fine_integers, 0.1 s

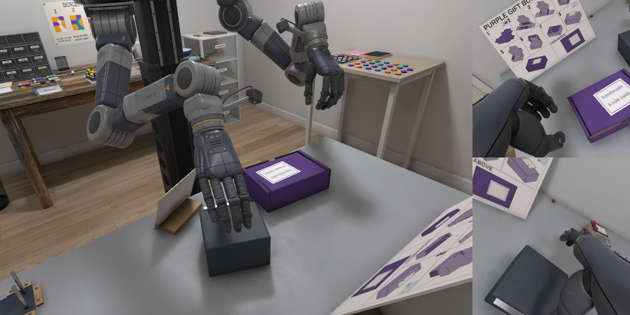R 636 -224 118, 5 1 -100, 94 -35 4, 96, tips 15 -36 107, 21 130 107, 4 130 108, -13 131 105, -30 123 86. L 519 135 196, -2 -22 -97, -99 15 -2, 30, tips 15 -25 125, 21 -70 125, 4 -70 126, -13 -70 122, -28 -71 109. Base. Camera 1013 -469 473, -71 50 -50, 59 80 -5
63615,-22371,11828,25659,17822,729,9600,1528,-3623,10658,2128,12987,10720,408,13030,10777,-1259,13065,10487,-3003,12313,8575,51876,13481,19635,19366,-22555,2372,2994,1501,-2460,12454,2121,-6951,12528,384,-6957,12566,-1254,-6972,12175,-2784,-7138,10943,0,0,0

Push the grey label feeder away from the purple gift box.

63405,-22459,11887,25302,17928,970,9600,1523,-3333,10948,2127,12539,11067,410,12682,11123,-1257,12674,10831,-2928,12050,8851,51833,13477,19630,19363,-22550,2388,3019,1494,-2446,12485,2118,-6907,12554,386,-6939,12560,-1255,-7030,12193,-2787,-7150,10944,13,1,0
